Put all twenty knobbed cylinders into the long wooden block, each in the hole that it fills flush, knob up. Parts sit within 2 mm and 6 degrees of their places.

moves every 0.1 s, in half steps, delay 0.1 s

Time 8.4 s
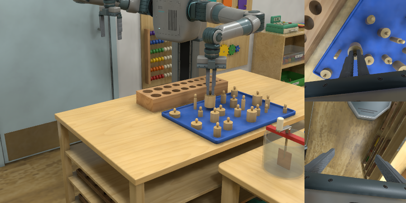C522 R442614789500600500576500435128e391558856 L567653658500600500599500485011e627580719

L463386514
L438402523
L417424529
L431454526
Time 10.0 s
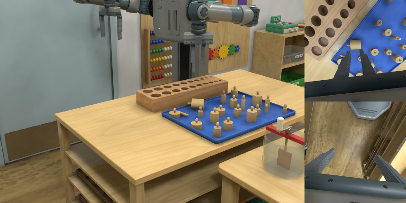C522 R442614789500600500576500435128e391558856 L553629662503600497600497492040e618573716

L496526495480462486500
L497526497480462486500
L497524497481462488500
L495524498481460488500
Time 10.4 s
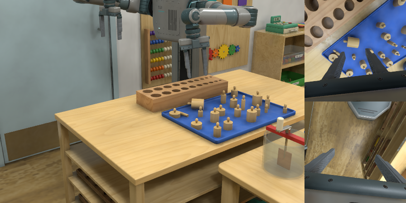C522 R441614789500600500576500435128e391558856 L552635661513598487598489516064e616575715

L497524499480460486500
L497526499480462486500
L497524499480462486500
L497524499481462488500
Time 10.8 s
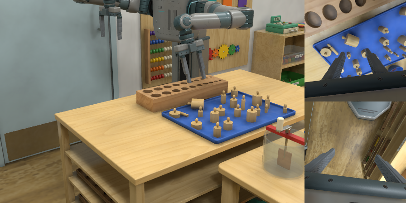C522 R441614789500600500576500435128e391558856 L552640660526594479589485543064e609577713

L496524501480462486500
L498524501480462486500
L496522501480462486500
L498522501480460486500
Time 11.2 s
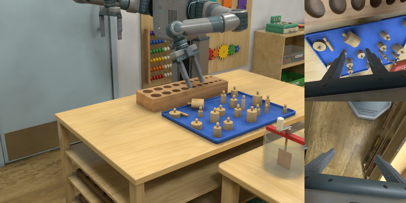C522 R441614789500600500576500435128e391558856 L551645659539589476575484565064e601579711

L498524501480460486500e440510489
L497524503480462486500e436504488
L497522503480462486500e434498491
L495522504481462488500e431496492
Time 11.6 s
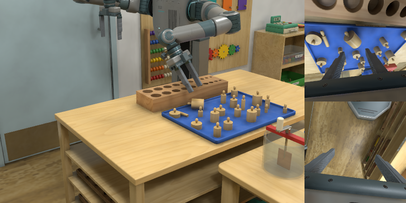C522 R441614789500600500576500435128e391558856 L551649659551583477558487580064e594580709

Re500500500 L495522504481462488500e428496495
L495522504481462488500e425498499
L497522503480462486500e422502498
L497520503482464487500e423504499
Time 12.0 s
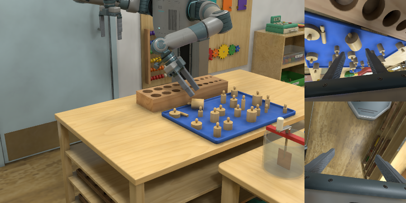C522 R441614789500600500576500435128e391557856 L550654659562576481537493593064e583579708

L498514505488476490500e445506502
L500506504492488497500e468506501
hold
L501496502
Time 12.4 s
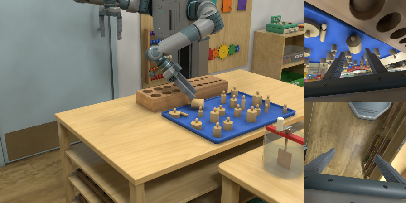C522 R441614789500600500576500435128e391557856 L550657660569571486520500598064e573580709

L501496502500500500500
hold
hold
L509540501
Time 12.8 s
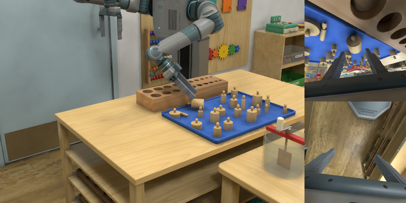C522 R441614789500600500576500435128e391557856 L550656660569571486520500598064e573580709

L519574499
L519576499
L511544500
hold
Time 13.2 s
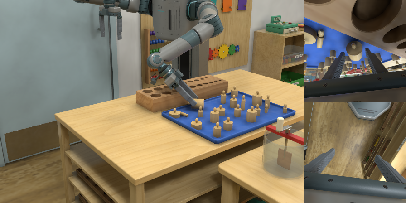C522 R441614789500600500576500435128e391557856 L552667659570570486520500598064e573586709

L501502504
hold
hold
L501498502500500500460
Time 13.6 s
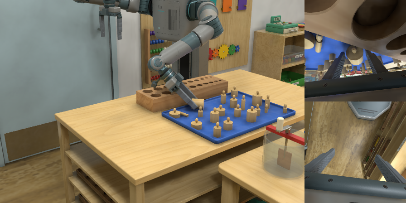C522 R441614789500600500576500435128e391557856 L552668659569571486520500598064e573586709

L501498502500500500460
L501496502500500500460
L499496503500500500490
L499480503500500500490
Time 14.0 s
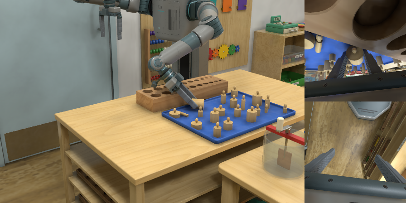C522 R441614789500600500576500435128e391557856 L552668659569571486520500598048e573586709

L500450504500500500490
L501424504
L501410504
L501406502e503444501
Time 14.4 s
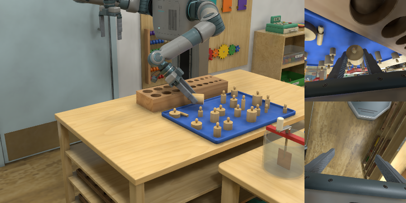C522 R441614789500600500576500435128e391557856 L552660659569571486520500598048e575582709

L501406502e497434503
L501422502
L499452503
L501480504
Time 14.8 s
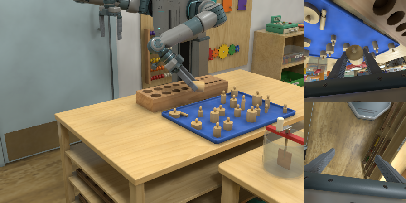C522 R441614789500600500576500435128e391557856 L552646659569571486520500598048e577572709

hold
hold
hold
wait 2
L501496504
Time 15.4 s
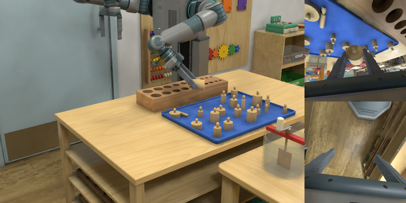C522 R441614789500600500576500435128e391557856 L552645659569571486520500598048e577571709

hold
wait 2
L506500504505504513500
L509504507512508525500
L514504510518510536500
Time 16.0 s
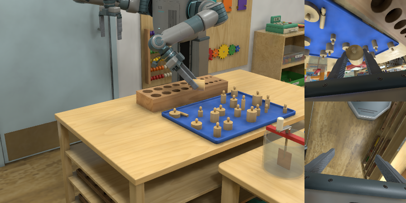C522 R441614789500600500576500435128e391557856 L553645659565575487522498598048e581570709

L512504510519510540500
L512504510519510540500
L511504511519512540500
L511504511519512540500
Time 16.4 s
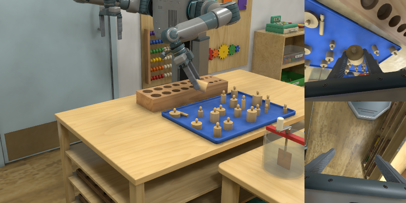C522 R442614789500600500576500435128e391557856 L555647661544589493530493595048e597570710

L511502511519510540500
L512502510519510538500
L511500513521510537500
L511500513521512537500
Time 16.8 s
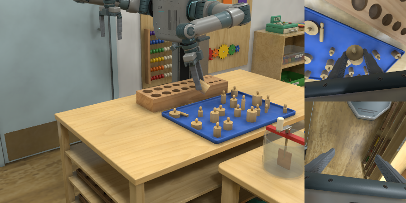C522 R442614789500600500576500435128e391557856 L557647662525597501537490592048e607571712

L511500513519512540500
L511498513519512540500
L511498511519510540500
L511498513519510538500
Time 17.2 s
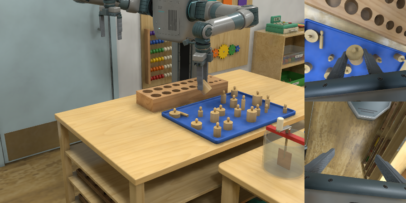C522 R442614789500600500576500435128e391557856 L559648664502599512546489588048e618574716

L511496513519510538500
L511494513519510538500
L511494513519512540500e515512507
L511494513519512540500
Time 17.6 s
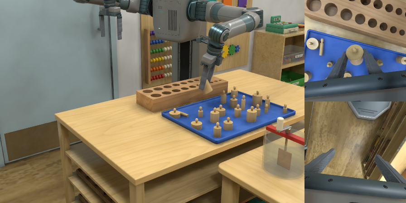C522 R441614789500600500576500435128e391557856 L561648666477594526555491583048e625578719

L511494513519510538500
L513492512519510538500
L514492514519510538500
L516492513519512540500
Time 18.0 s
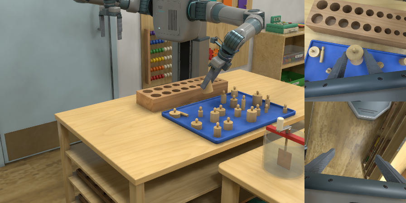C522 R441614789500600500576500435128e391557857 L563647667461584537561494579048e627580719

L513496512518510536500
L510526509512508525500
L503560507
L500586506
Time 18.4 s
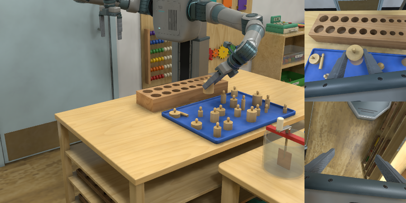C522 R442614789500600500576500435128e391557857 L566649669448571547566500575048e625585719

L500590504
L501568502
L501540502
L501516502
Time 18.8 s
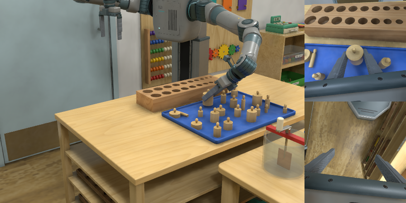C522 R441614789500600500576500435128e391557857 L565664669447571547567500574048e621592717

hold
hold
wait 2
L500496504500500500515
hold
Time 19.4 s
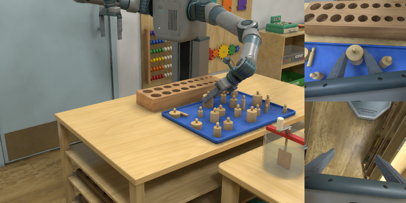C522 R441614789500600500576500435128e391557857 L566665669448571547567500575048e620593717

hold
hold
L504488499
L511472494
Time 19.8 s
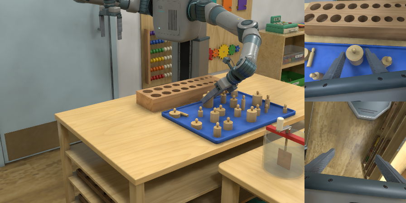C522 R441614789500600500576500435128e391557857 L565665669447571547567500574063e620593717

L514452491
L512434493
L509422495
L506418498
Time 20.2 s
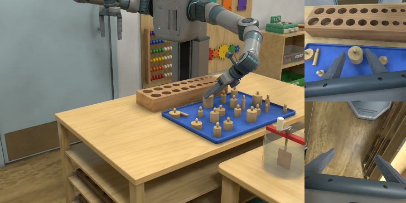C522 R441614789500600500576500435128e391557856 L568655667447571547567500575063e621589717

L504432500496500495470e509464501
L500462504485500484500
L498488505477500474500
L495502508473500469500
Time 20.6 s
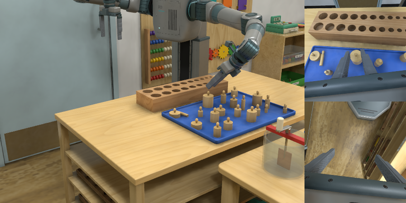C522 R441614789500600500576500435128e391557856 L568648667453578542567500575033e626583719

L496504506471500468500
L496504506471500468500
L496502506471500468500
L496500506472500470500
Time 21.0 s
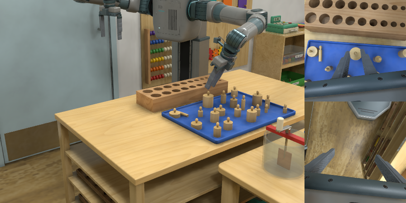C522 R441614789500600500576500435128e391557856 L567649667468590529567499575033e631580721

L496500506472500470500
L498500505471500468500
L498500505471500468500
L495498504471500468500
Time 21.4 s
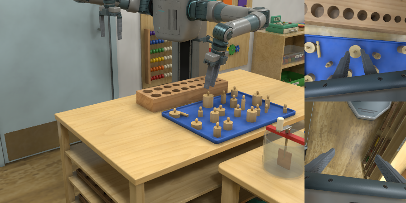C522 R441614789500600500576500435128e391557856 L567649668488599511566500575033e633577723

L497498503477500474500
L497496503485500484500
hold
hold
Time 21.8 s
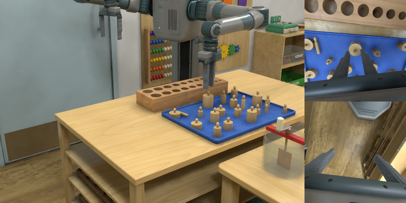C522 R441614789500600500576500435128e391557856 L566649668500600500566500575033e632577722

hold
L501516502
L503536501500500500490e492504497
L503546501
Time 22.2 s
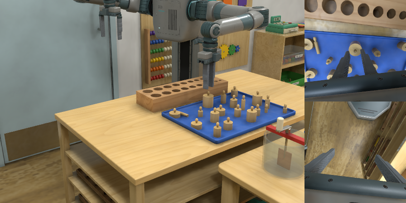C522 R442614789500600500576500435128e391557856 L566651668500600500566500575028e632577722

L501540502
L501526502
L501514504
hold
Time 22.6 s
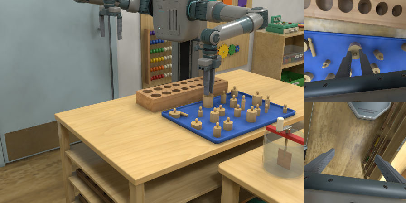C522 R441614789500600500576500435128e391557856 L567658668500600500566500575023e632578722

L499502503
hold
L499498503
hold
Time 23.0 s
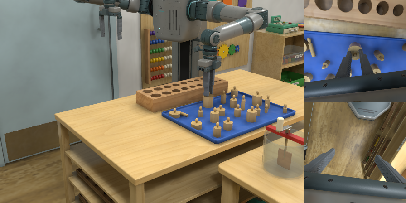C522 R441614789500600500576500435128e391557856 L567659668500600500566500575023e632578722

L501496504500500500476
L501496502
hold
hold
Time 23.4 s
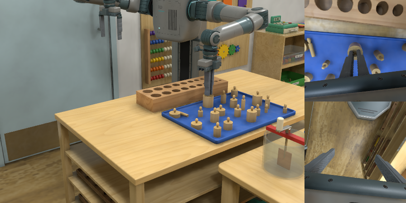C522 R441614789500600500576500435128e391557856 L567659668500600500566500575010e632578722

L499482503
L499454503
L493422505
L483398506
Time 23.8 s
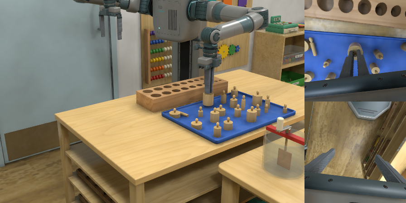C522 R441614789500600500576500435128e391557856 L567655668500600500566500575010e632578722

L459394511
L431404516e451462478
L407424520
L391442522
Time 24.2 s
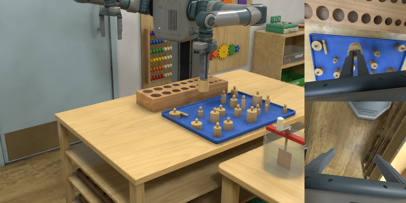C522 R441614789500600500576500435128e391558856 L556636670500600500566500575010e626571719

L383460523
L379474525
L377484525
L375492526
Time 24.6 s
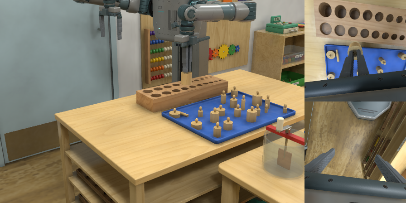C522 R441614789500600500576500435128e391558856 L535631673501600500566499575010e610567714

L375498526
L375502526e392490481
L375504526e387490485
L376508528
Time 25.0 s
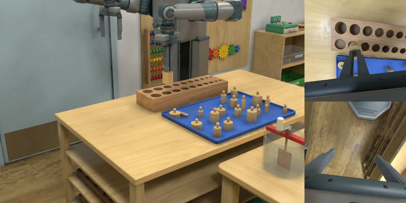C522 R441614789500600500576500435128e391557856 L516631677501600500566499575010e597566711

L388510526
L407510520
L438512513
L469516508
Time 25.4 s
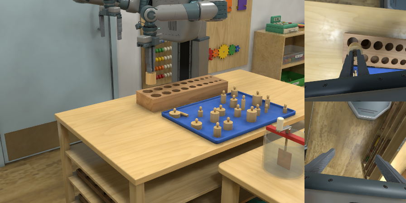C522 R441614789500600500576500435128e391557856 L497634681501600500566499575010e579565709

L491516505
hold
L501502502
hold
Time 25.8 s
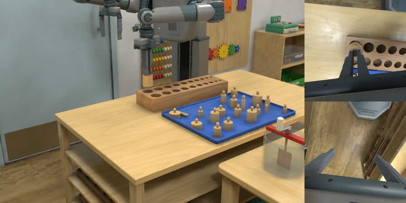C522 R441614789500600500576500435128e391557856 L495636681500600500566500575010e576567709

hold
hold
L501522504
L501544504
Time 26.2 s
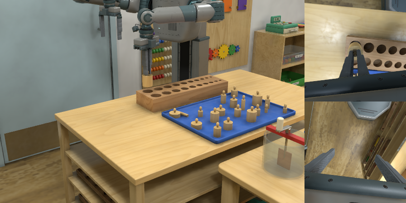C522 R441614789500600500576500435128e391557856 L495636681500600500566500575010e575567709

L503552503
L501540502
L501520502
hold
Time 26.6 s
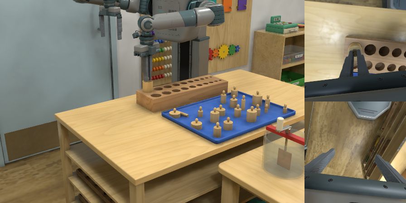C522 R441614789500600500576500435128e391557856 L495645681500600500566500575010e575571709

hold
hold
L501520502
L501542502
L501560502
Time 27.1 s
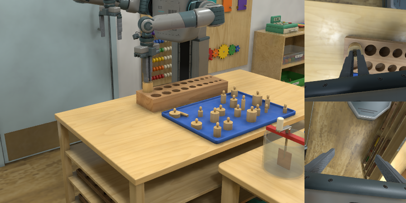C522 R441614789500600500576500435128e391557856 L495647681500600500566500575010e575573709

L499558503
L499542503
L501522504e494510500
Le494500500
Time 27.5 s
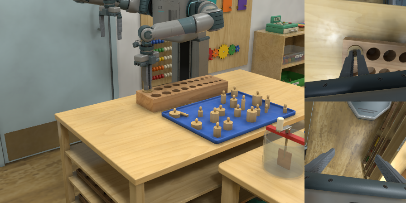C522 R441614789500600500576500435128e391557856 L495656681500600500566500575010e575577709

L501500502500500500510
L501500502500500500508
L501496502
L501470502
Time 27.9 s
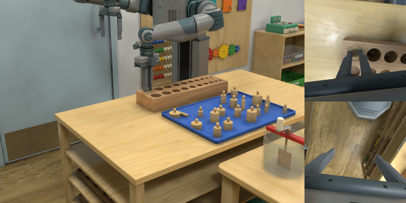C522 R441614789500600500576500435128e391557856 L495658681500600500566500575018e575577709

L504442500
L519422495
L544422487500500500515
L574446476
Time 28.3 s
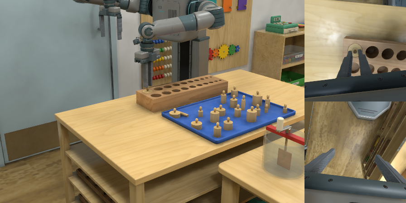C522 R441614789500600500576500435128e391557856 L496650681500600500566500575018e576573709

L598474465
L611496460
L617506458
L617514460e579506511
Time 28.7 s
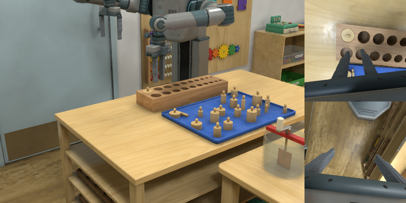C522 R441614789500600500576500435128e391557856 L511644675500600500566500575033e589571709

L615518460
L614522461
L609524461
L590530468
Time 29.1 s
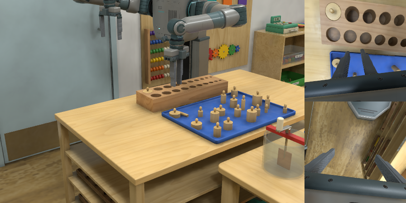C522 R441614789500600500576500435128e391558856 L531647668500600500566500575033e604573712

L566530477
L536520488
hold
L504500500
